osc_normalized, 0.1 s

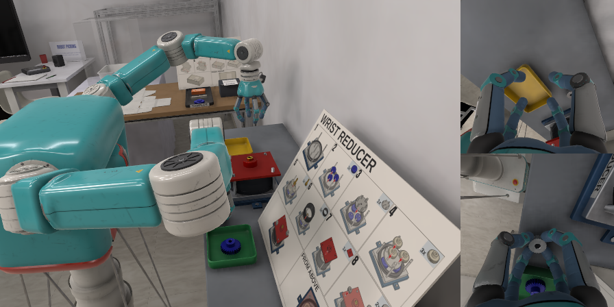R 370 -123 14, -1 1 -100, 86 -51 -1, 20, tips 0 -17 123, 17 0 123, 0 17 122, -17 0 122. L 531 268 111, 0 0 -100, 99 14 0, 50, tips 0 31 123, 32 0 123, 0 -32 124, -31 0 123. Base. Camera 363 -820 510, 7 90 -43, 99 -11 -8

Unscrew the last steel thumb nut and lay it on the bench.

[0.000, 0.000, 0.000, 0.000, 0.000, 0.000, 0.68, 0.000, -0.008, 0.007, 0.014, 0.000, 0.001, 0.000, 0.013, 0.001, -0.014, 0.000, 0.001, -0.023, -0.122, 0.017, -0.002, 0.001, -0.022, 0.21, 0.000, 0.000, 0.000, 0.000, 0.000, 0.000, 0.000, 0.000, 0.000, 0.000, 0.000, 0.000, 0.000, 0.000, 0.000]
